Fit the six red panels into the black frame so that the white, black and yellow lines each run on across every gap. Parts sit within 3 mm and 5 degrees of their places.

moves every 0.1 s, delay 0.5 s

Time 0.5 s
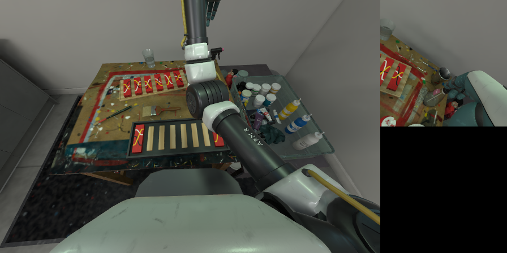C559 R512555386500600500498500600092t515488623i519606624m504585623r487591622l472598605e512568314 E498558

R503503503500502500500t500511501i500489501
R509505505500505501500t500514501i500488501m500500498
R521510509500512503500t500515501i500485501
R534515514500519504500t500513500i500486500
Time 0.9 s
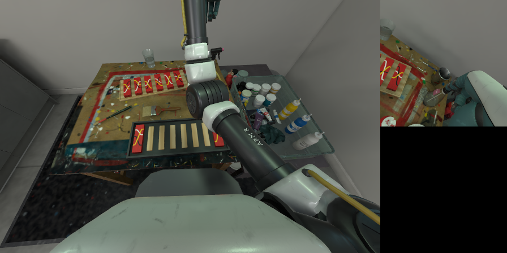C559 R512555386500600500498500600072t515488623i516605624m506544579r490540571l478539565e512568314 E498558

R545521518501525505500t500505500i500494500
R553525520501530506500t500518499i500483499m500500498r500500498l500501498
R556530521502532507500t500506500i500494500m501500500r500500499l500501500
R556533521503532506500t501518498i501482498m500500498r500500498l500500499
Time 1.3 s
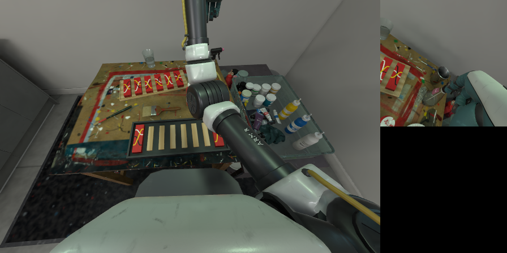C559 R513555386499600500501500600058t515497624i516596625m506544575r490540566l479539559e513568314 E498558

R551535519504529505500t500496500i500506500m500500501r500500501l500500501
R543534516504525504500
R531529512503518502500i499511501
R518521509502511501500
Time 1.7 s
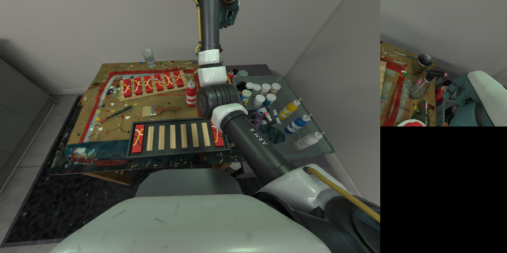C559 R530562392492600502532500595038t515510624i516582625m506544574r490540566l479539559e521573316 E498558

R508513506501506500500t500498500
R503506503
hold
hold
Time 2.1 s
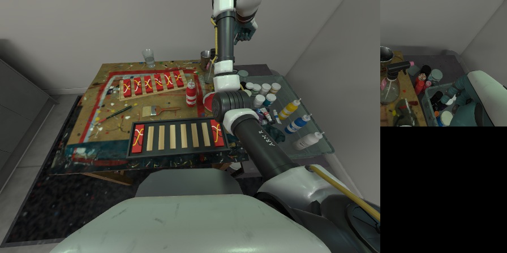C559 R550575399487599511567501575030t515516624i516578625m506544574r490540566l478539559e532580316 E498558

hold
hold
hold
R497502503
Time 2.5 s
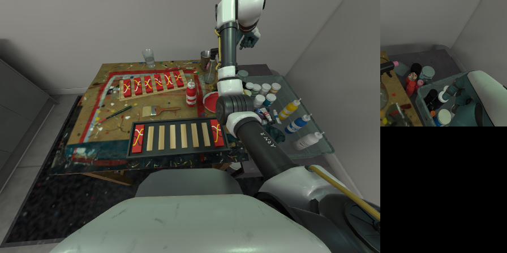C559 R556581401487598514574500567036t515512624i515582625m506544574r490540566l478540559e535582316 E498558

R497503504
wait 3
B500501502
B500509511
B500521527
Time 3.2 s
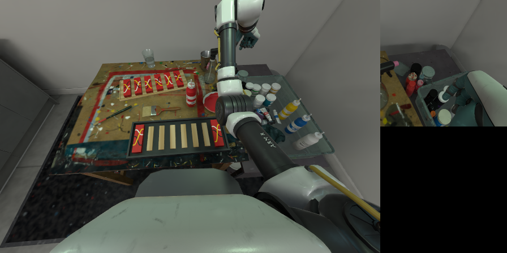C559 R555581401488598514574500567036t515512624i515582625m506544574r490540566l478540559e535582316 E498558

B499533543
B498542555
B498549563
B498552568
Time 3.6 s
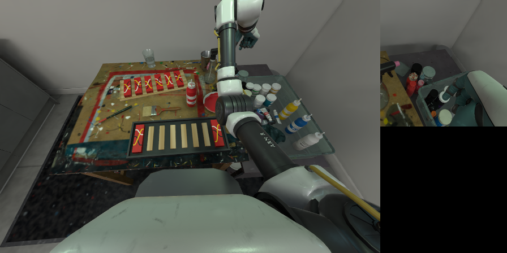C559 R555581401487598514574500567036t515512624i515582625m506544574r490540566l478540559e535582316 E498558

B497550566
B497545560
B498538550
B499527536
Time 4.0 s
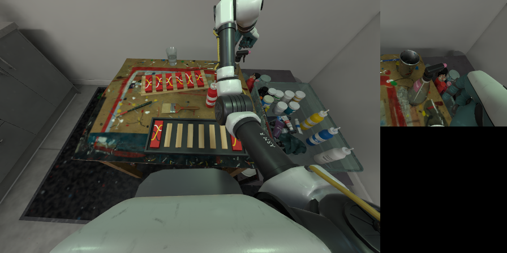C559 R554581401487598514574500567036t515512624i515582625m506544574r490540566l478540559e539582315 E498558

B500515520
R503502503500500501500
hold
hold
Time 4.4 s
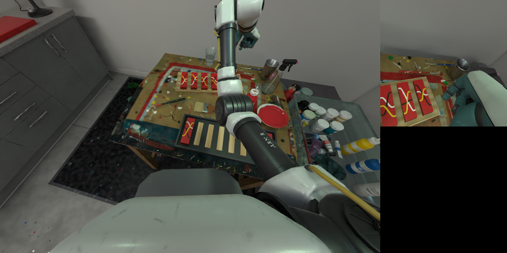C559 R555581401488598514574500567036t515512624i515582625m506544574r490540566l478540559e539582315 E498558

hold
hold
hold
hold
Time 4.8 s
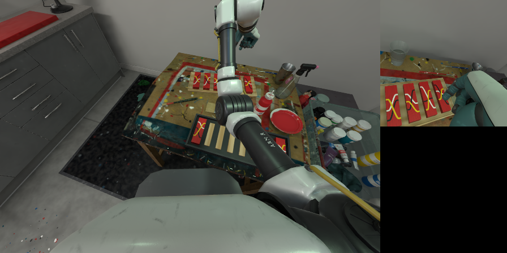C559 R555581401488598514574500567036t515512624i515582625m506544574r490540566l478540559e535582316 E498558

hold
R499504502
R499509502e499511499
R499517502e499520500
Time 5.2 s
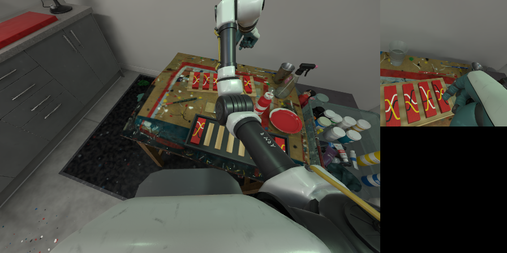C559 R555581401487598514574500567036t515512624i515582625m506544574r490540566l478540559e535582316 E498558

R499525502e499528501
R499530503499500500500e499532500
R499528503e499532501
R499526502e498532501
R499523502e498530502
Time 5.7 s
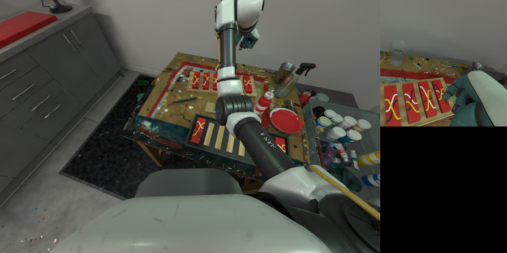C559 R555582401487598515574500567036t515512624i515582625m506544574r490540566l478540559e535582316 E498558

R499523502e498529502
R499523502e498529502
R499524501e498530502
R499523501e498529503
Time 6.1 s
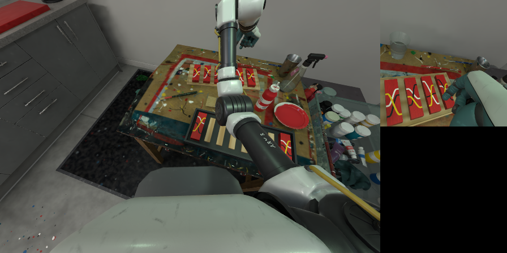C561 R555583398487598514574501567036t515512624i515582625m506544574r490540566l478540559e535583313 E498558

R499522502e498529503
R499522502e498528504
R499521501e498529504
R499517501e498527506
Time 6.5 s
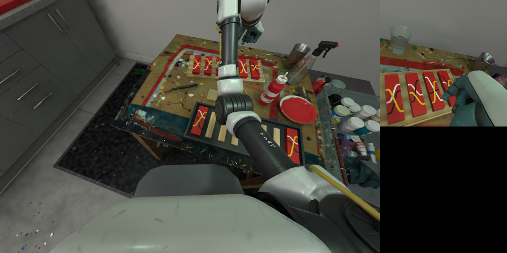C563 R555583394487598514574501567036t515512624i515582625m506544574r490540566l478540559e534586310 E498558

R499509501e498520506
R499502501501500500500
hold
hold
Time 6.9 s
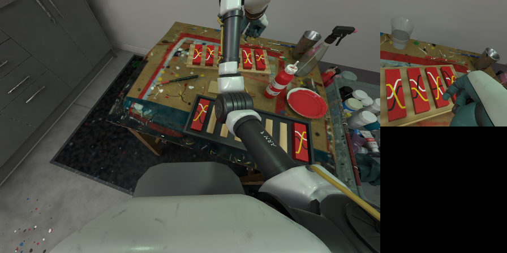C565 R555581390487598514574500567036t515512624i515582625m506544574r490540566l478540559e534585308 E498558

hold
hold
E499500
E486492
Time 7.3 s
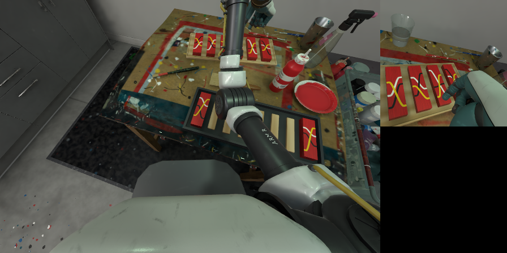C567 R555576386487598515574500567036t515512624i515582625m506544574r490540566l478540559e534585307 E498558

E459477
E426459
E400445
E389438
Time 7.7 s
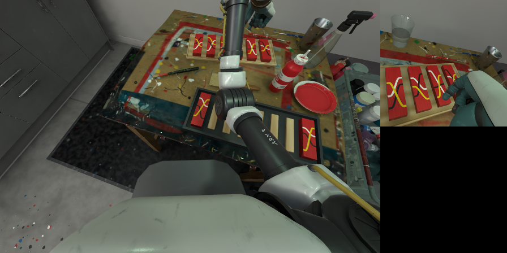C567 R555577386487598515574500567036t515512624i515582625m506544574r490540566l478540559e534585307 E498558

E397443
E423457
hold
hold
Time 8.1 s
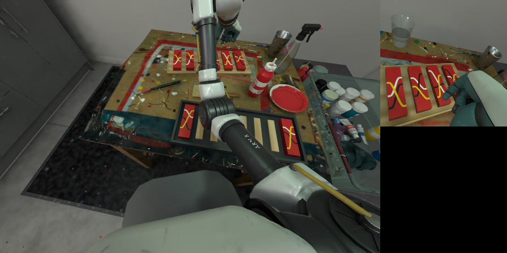C560 R525579392484598512560500580036t515512624i515582625m506544574r490540566l478540559e519587310 E487551

hold
hold
hold
hold
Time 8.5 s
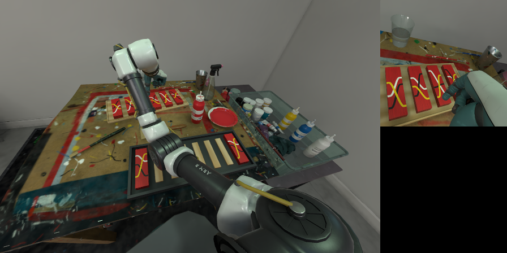C545 R459583386481598505523500597036t515512624i515582625m506544574r490540566l478540559e487591308 E463538

hold
R502504506500503500500
R507507512500508501500
R516513524501515503500
R523518534502521504500
R529524543502527505500
R533528548503532506500
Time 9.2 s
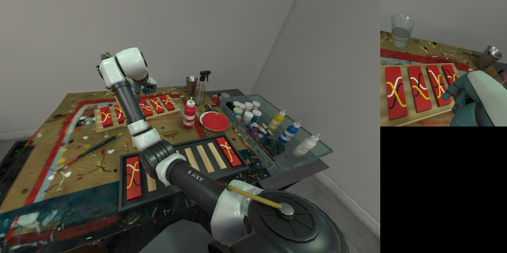C544 R453584384481598504519500598036t515512624i515582625m506544574r490540566l478540559e483592307 E461537

R534533550504533506500
R532535548505531505500
R527535542505527503500
R522534535505523502500
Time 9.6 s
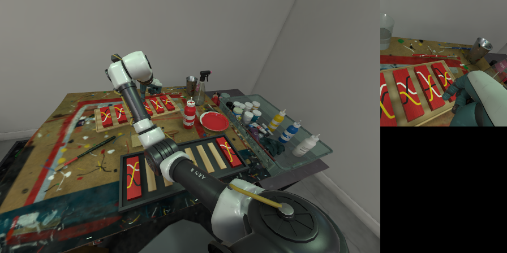C544 R459588392478597509537500593036t515512624i515582625m506544574r490540566l478540559e487592311 E461537

R514527524503516502500
R507518514502509501500
R502509507
R499504503501501500500
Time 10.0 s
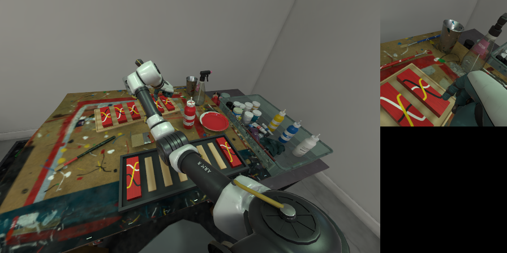C544 R473600411478595523572501569036t515512624i515582625m506544574r490540566l478540559e495589318 E461537

R498502502
hold
hold
hold
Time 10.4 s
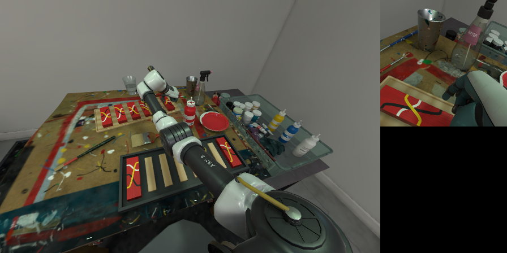C544 R480610421482593531587500550036t515512624i515582625m506544574r490540566l478540559e496583322 E461537

hold
hold
R498502502
hold
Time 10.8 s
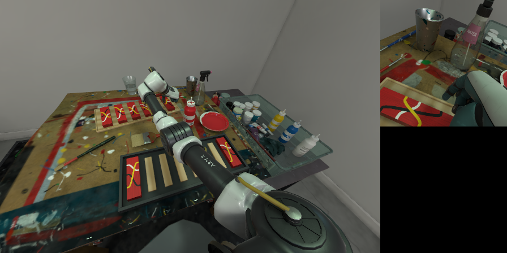C544 R481611422482593532587500549036t515512624i515582625m506544574r490540566l478540559e496583322 E461537

hold
R498501502
hold
R498504502
R497510503
R497515503
R497517503
R497518502
R498516502
R498513502
R498510502
R498507502
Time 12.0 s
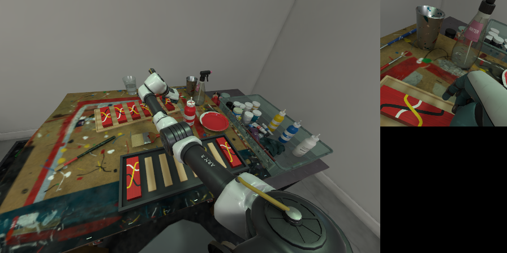C544 R480613422482593532587500549036t515512624i515582625m506544574r490540566l478540559e496583322 E461537

hold
hold
Rt500506500i500495500
hold
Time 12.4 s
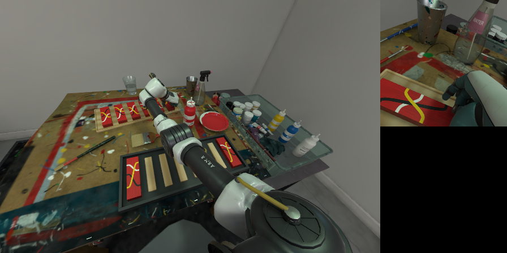C544 R480620422482593532587500549036t515512624i515582625m506544574r490540566l478540559e497585321 E461537

Ri500495500
Rt500504500i500495500
Rt500503500i500495500
Rt500503500i500495500
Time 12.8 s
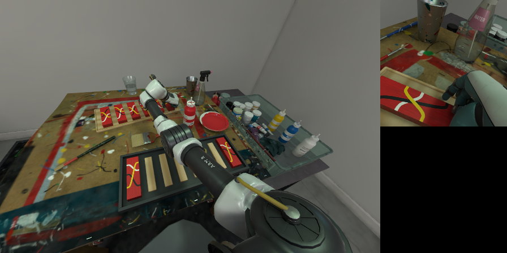C544 R480621422482593532587500549036t515512624i515582625m506544574r490540566l478540559e497585321 E461537

Rt500511498i501488498m500500499r500500499
Rt502525494i503476493m500500497r500500497l500500498
Rt503535489i505466488l501500497
Rm500500497r500500497
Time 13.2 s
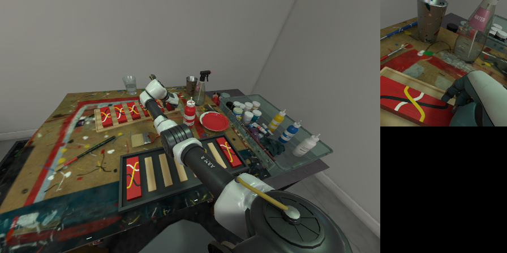C544 R480621422482593532587500549027t515518624i515575626m506544574r490540566l478540559e497585321 E461537

Rt503536488i503466487m500500497r500500497l501501498
Rt505535489m500500497l501501498
Rt508534489i498465487m500500497r500500497l500500498
Rm500500497l500500498
Rt509535488i502466487m500500497r500501497l500500498
hold
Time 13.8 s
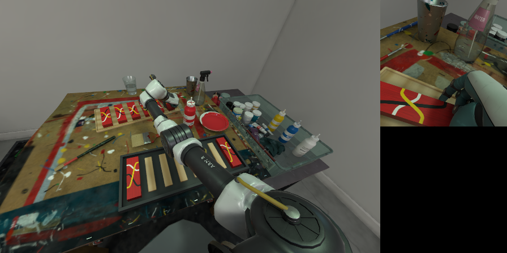C544 R480621422482593532587500549023t514520624i522573626m506544571r490540563l479540557e497585321 E461537

Rt502536488i505467488m500500497r500501497l500501498
Ri498466487m500501498
hold
Rt505535488m500501499r500501499l500501499
